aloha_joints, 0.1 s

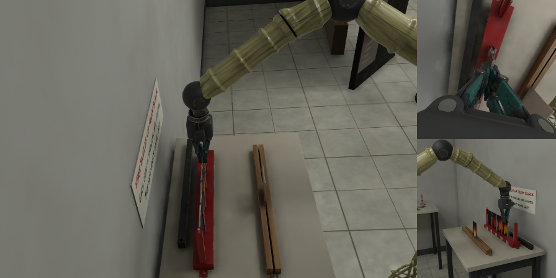R joints 124 6 24 74 -27 -56 101, 904 -101 147, 0 2 -100, -97 -23 0, 3. Torso joints 626. Base. Camera 578 829 1009, 24 -74 -63, -96 -25 -7
[2.165, 0.111, 0.411, 1.289, -0.465, -0.983, 1.760, 0.03, 0.626, 0.000, 0.000, 0.000]

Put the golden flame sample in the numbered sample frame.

[2.159, 0.113, 0.413, 1.281, -0.461, -0.994, 1.755, 0.28, 0.626, 0.000, 0.000, 0.000]
